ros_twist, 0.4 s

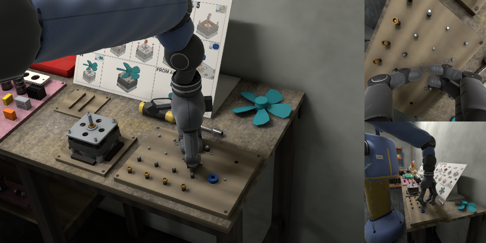R 825 -65 2, -1 0 -100, 4 100 0, 11, tips 0 -18 158, 15 16 160, -15 16 160. Camera 787 -917 766, 2 79 -62, 99 -9 -7

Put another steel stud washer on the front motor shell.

twist: {linear: {x: 0.002, y: 0.001, z: 0.001}, angular: {x: 0.00, y: 0.00, z: 0.00}}
gripper: {position: 0.002}
thumb: {thumb_x: 0.000, thumb_y: 0.012, thumb_z: 0.000}
index: {index_x: 0.000, index_y: -0.013, index_z: -0.001}
middle: {middle_x: 0.000, middle_y: -0.012, middle_z: -0.002}
